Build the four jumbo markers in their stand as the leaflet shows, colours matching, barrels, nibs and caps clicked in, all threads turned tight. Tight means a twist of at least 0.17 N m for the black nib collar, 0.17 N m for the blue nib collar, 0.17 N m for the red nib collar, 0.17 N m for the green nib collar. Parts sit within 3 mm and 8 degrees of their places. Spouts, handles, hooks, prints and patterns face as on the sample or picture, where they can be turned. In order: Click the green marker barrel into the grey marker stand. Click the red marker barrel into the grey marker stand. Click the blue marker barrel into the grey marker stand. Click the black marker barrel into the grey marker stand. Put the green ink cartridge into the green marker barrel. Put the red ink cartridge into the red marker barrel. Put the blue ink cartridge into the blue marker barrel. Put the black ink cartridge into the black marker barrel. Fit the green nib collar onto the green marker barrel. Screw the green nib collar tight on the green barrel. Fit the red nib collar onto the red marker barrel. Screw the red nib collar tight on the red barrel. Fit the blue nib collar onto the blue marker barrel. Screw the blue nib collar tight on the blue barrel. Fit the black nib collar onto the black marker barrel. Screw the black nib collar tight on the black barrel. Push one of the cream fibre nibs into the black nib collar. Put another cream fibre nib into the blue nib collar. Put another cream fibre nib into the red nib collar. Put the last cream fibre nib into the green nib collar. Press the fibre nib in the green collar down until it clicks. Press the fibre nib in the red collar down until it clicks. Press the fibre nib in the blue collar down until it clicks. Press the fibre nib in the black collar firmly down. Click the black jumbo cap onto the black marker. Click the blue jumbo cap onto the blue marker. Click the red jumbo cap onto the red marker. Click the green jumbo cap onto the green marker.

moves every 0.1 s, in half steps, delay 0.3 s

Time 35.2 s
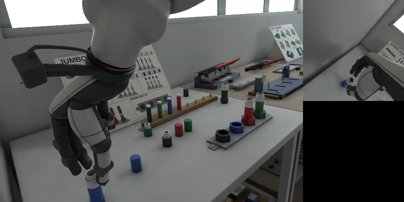C518 R468559327500600500423500564042t521535676i534598678m509598678r486557594l469555585e596468308

R503502500
hold
R502498501
hold
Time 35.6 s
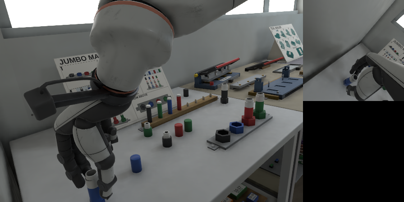C518 R468563327500600500423500564042t521535676i534598678m509598678r486557594l469555585e595468308

hold
Rt501506500i500496500m500496500
hold
Rt500505500i500496500m500496500
Rt500504500i500496500m500496500
Rt500503500i500496500m500496500
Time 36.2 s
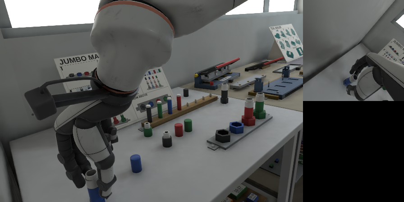C518 R468563327500600500423500564034t522539676i534595678m509595678r486557594l469555585e595468308

Rt500503500i500496500m500496500
Rt500503500i500496500m500496500
Rt500504500i500496500m500496500
Rt500504500i500496500m500496500
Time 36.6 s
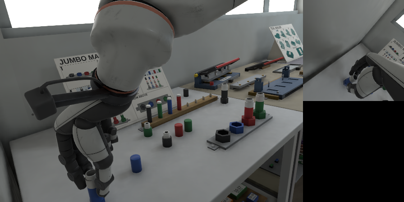C518 R468563327500600500423500564026t522543676i534591678m509591678r486557594l469555585e595468308

Rt500504500i500496500m500495500
Rt499500500i499500500m499500500
Rt501513496i499495498m499495497r500500498l501500498
Rt503527490i498488495m499489494r500500496l501501496
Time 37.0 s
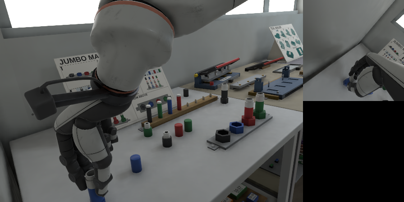C518 R468563327500600500423500564018t522546677i534586678m509586678r486557594l469555585e595468308

Rt504536486i498483494m499484493r500500496
Rt504533486i497483494r500500496l501501496
Rr500500496l501501497
Rt503532487m500484493r500500496l500501497
Ri497482494r500501496l500501497
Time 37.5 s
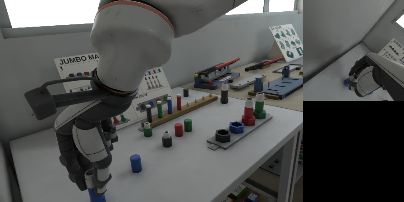C518 R468563327500600500423500564014t522550676i534586677m508585677r486557590l470556581e595468308

hold
R501492498r499501496l500501497
R501484498
R505468504500498500500r499501497l500501497
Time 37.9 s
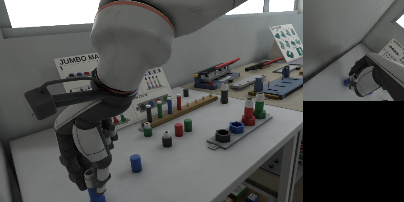C518 R468563327500600500423500564014t522550675i534586678m509585677r486558585l470558576e595468308

R511452508
R527440520500496500500i496482493r500502498
R551436536500494500500
R571444551500494500500
